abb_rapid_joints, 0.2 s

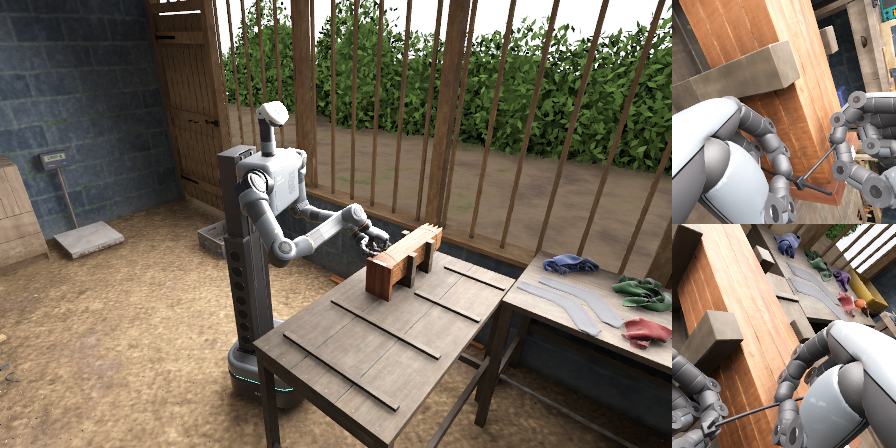R joints 39 35 -56 111 17 -74 52, 572 -17 974, 11 -4 -99, 94 32 9, 0, tips 16 40 107, 24 48 108, 6 45 64, -13 42 57. L joints -8 14 -25 114 44 -38 85, 517 -1 945, 18 -98 2, -79 -13 60, 0, tips 16 -39 106, 24 -51 107, 6 -44 67, -13 -41 60. Torso joints 728. Base. Camera 873 -1435 1815, -30 85 -44, 94 34 0
T_ROB_R: MoveAbsJ [38.8,35.3,-56.1,111.1,16.9,-74.4,52.0], vmax, fine, tool0;
T_ROB_R: g_MoveTo 0.0;
T_ROB_R: Set_thumb [16.1,40.5,107.0];
T_ROB_R: Set_index [24.0,48.3,108.1];
T_ROB_R: Set_middle [5.6,44.8,63.7];
T_ROB_R: Set_ring [-13.5,41.7,56.8];
T_ROB_L: MoveAbsJ [-7.7,13.9,-25.3,114.2,44.4,-37.9,84.8], vmax, fine, tool0;
T_ROB_L: g_MoveTo 0.0;
T_ROB_L: Set_thumb [16.2,-39.4,106.5];
T_ROB_L: Set_index [24.4,-51.3,107.5];
T_ROB_L: Set_middle [5.6,-44.3,67.3];
T_ROB_L: Set_ring [-13.3,-40.9,60.3];
Set_torso [728.5];
Set_base [0.0,0.0,0.0];

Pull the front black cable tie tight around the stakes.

T_ROB_R: Set_thumb [18.7,47.0,103.9];
T_ROB_R: Set_index [24.2,41.8,103.7];
T_ROB_R: Set_middle [5.6,44.7,63.6];
T_ROB_R: Set_ring [-13.3,41.7,56.7];
T_ROB_L: g_MoveTo 7.6;
T_ROB_L: Set_thumb [17.7,-28.7,107.6];
T_ROB_L: Set_index [25.4,-64.2,108.6];
T_ROB_L: Set_middle [5.6,-44.0,74.3];
T_ROB_L: Set_ring [-13.3,-40.0,65.7];
